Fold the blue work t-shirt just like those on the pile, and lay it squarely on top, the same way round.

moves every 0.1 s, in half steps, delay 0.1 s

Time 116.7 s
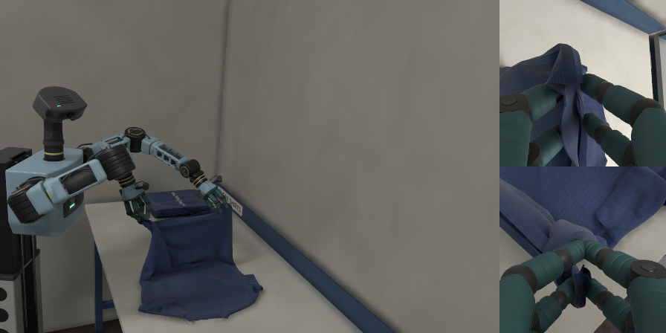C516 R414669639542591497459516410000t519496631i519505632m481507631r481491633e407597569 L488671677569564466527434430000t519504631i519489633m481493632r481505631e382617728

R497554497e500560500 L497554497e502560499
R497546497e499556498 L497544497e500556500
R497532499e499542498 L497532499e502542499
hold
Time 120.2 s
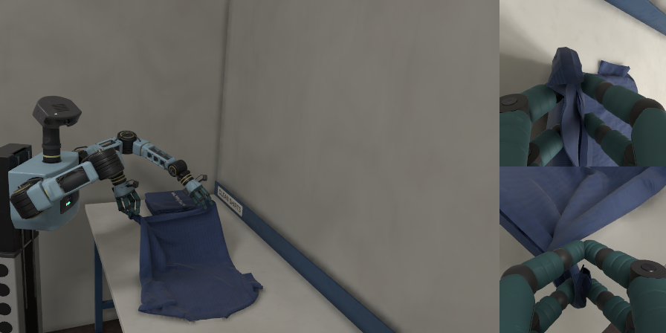C516 R395681677542591497459516410000t519496631i519505632m481507631r481491633e389609607 L469682715569564466527434430000t519504631i519489633m481493632r481505631e364629766

hold
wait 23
R496514501501498502500 L496514501
R494532507501496504500 L493530505498502501500e501524504
R494544511502496506500 L493542509e498532507
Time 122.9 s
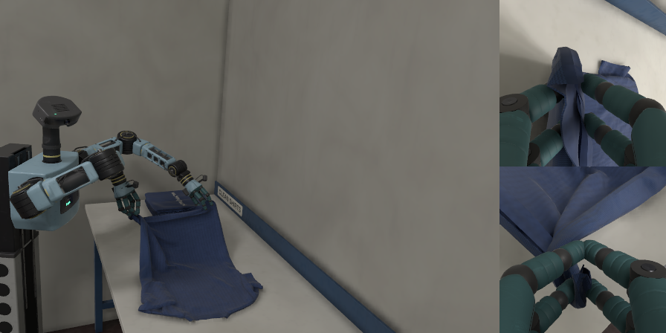C516 R395682677542591498460516410000t519496631i519505632m481507631r481491633e389610607 L469683715569564466527434430000t519504631i519489633m481493632r481505631e364629766

R493550514501494508500 L494546511496502500500
R492550512501494508500 L494548511496502500500
R492550512501494508500 L492550512
R491550510502494506500 L492548512496502501500
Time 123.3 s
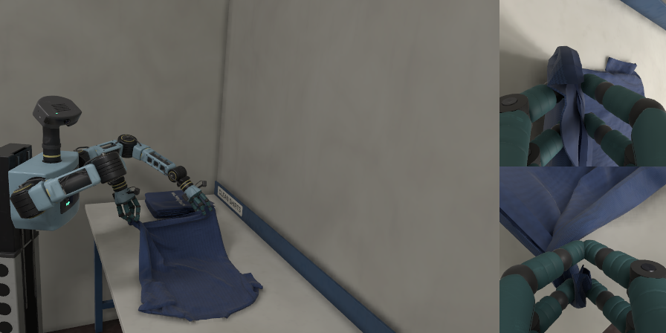C516 R394690680538592499461515409000t519496631i519505632m481507631r481491633e390614610 L468691717568563464527432432000t519504631i519489633m481493632r481505631e363634767

R492550512502494506500 L492548512
R492550512503494507500 L494548511496502501500
R492552512503494507500 L494550511
R492550512501494508500 L494550511496502500500
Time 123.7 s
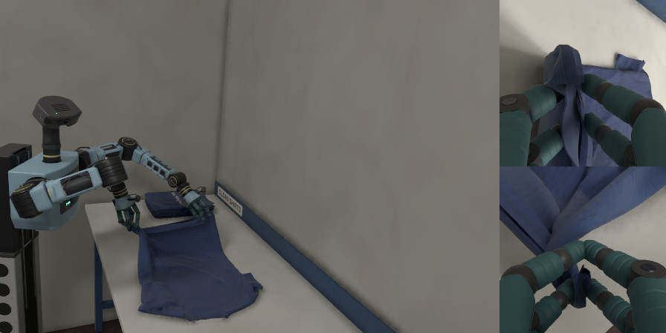C516 R393698682535594501464514408000t519496631i519505632m481507631r481491633e391618612 L468699720567563462526431433000t519504631i519489633m481493632r481505631e363638768

R492550512501494508500 L493548509
R492550512502494506500 L492548512496502500500
R492552512503494507500 L492548512
R492550512503494507500 L492550512496502501500
